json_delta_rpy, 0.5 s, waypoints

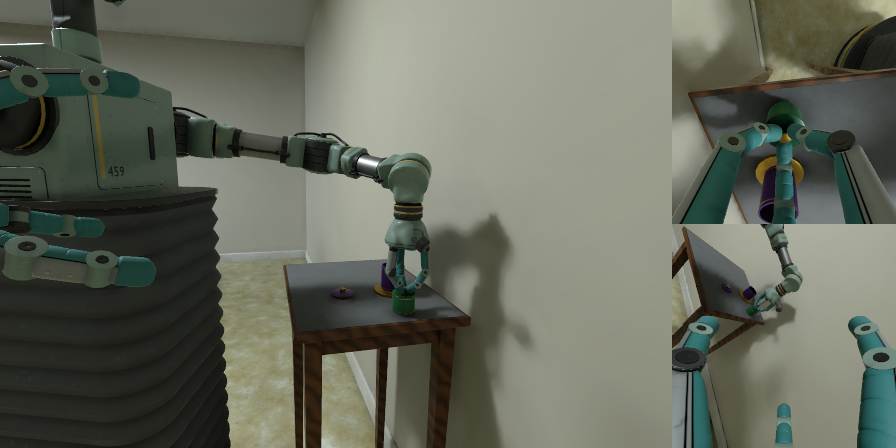R 324 -315 294, 60 78 -16, 75 -49 43, 142, tips 0 -82 147, 71 41 147, -71 41 147. L 605 132 62, 0 0 -100, -75 -66 0, 8, tips 0 13 146, 9 -6 146, -11 -6 146. Camera 522 -544 314, -10 98 -17, 99 10 1

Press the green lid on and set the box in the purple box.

{"right": {"position": {"x": -0.4, "y": -0.1, "z": 0.0}, "rotation": {"roll": 0.0, "pitch": 0.0, "yaw": 0.1}}, "left": {"position": {"x": -3.6, "y": 22.4, "z": 61.0}, "rotation": {"roll": -0.1, "pitch": -0.4, "yaw": 0.1}, "grip": 0.00, "thumb": {"thumb_x": 0.0, "thumb_y": -14.9, "thumb_z": -8.0}, "index": {"index_x": -17.8, "index_y": 11.2, "index_z": -12.0}, "middle": {"middle_x": 18.6, "middle_y": 10.7, "middle_z": -12.0}}}
